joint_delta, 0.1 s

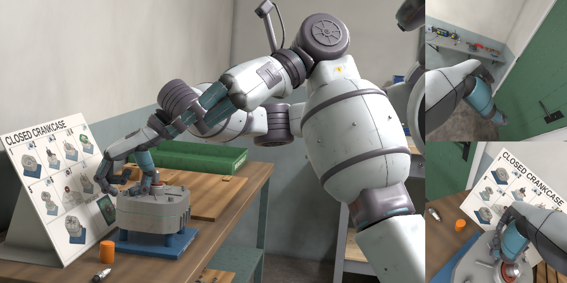R joints 100 18 -72 95 43 -82 56, 786 129 978, 0 0 -100, 97 26 1, 10, tips 24 37 133, 26 80 136, 9 55 92. L joints 36 56 33 139 26 -115 109, 532 589 1232, 79 5 -61, 9 -100 4, 68, tips 21 2 153, 21 -118 155, 9 -54 93. Torso joints 439. Base. Camera 272 1553 1380, 21 -96 -17, -97 -23 7

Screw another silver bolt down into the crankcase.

R500500501499504501497499t500500501i501499500m500500500 L500500500500500500500499t500499500i500500500m500500500
